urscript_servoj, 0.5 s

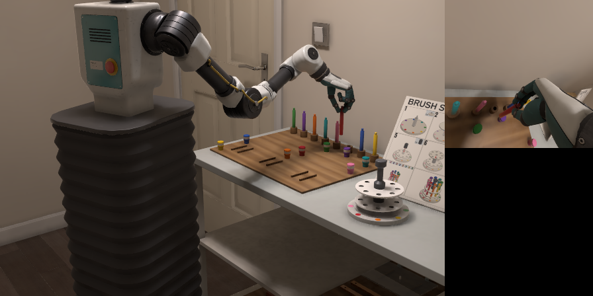R joints 39 9 69 -26 -80 49, 608 -407 175, 6 -10 -99, 56 -82 11, 5, tips 15 37 124, 23 58 126, 7 56 126, -10 40 63, -21 39 57. Torso joints 402. Base. Camera -1191 -1165 691, 77 54 -32, 57 -82 -3
servoj([0.6892, 0.1646, 1.2099, -0.4529, -1.3966, 0.8597])
rq_move(242)
set_thumb([0.015, 0.037, 0.124])
set_index([0.023, 0.058, 0.126])
set_middle([0.007, 0.056, 0.126])
set_ring([-0.010, 0.040, 0.063])
set_little([-0.021, 0.039, 0.057])
set_torso([0.402])
set_base([0.000, 0.000, 0.0000])

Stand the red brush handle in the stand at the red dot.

servoj([0.6500, 0.1497, 1.3227, -0.4627, -1.4750, 0.8310])
rq_move(255)
set_thumb([0.015, 0.048, 0.120])
set_index([0.022, 0.052, 0.124])
set_middle([0.006, 0.050, 0.123])
set_ring([-0.010, 0.040, 0.058])
set_little([-0.021, 0.040, 0.053])
set_base([0.000, 0.000, 0.0003])
